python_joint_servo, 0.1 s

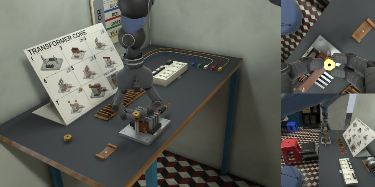R joints -33 117 21 128 -65 9 163, 548 -478 898, 0 0 -100, 94 -35 0, 13, tips 0 -19 159, 15 17 160, -15 17 160. Torso joints 620. Camera 833 262 1390, -34 -82 -46, -92 40 -5
arm.servo_j([-0.576, 2.046, 0.373, 2.226, -1.131, 0.161, 2.837])
arm.gripper.move(0.013)
arm.move_thumb(0.000, -0.019, 0.159)
arm.move_index(0.015, 0.017, 0.160)
arm.move_middle(-0.015, 0.017, 0.160)
torso.move(0.620)

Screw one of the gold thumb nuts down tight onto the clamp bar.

arm.servo_j([-0.574, 2.045, 0.372, 2.228, -1.130, 0.157, 2.753])
arm.gripper.move(0.015)
arm.move_thumb(0.000, -0.021, 0.159)
arm.move_index(0.015, 0.019, 0.160)
arm.move_middle(-0.015, 0.019, 0.160)
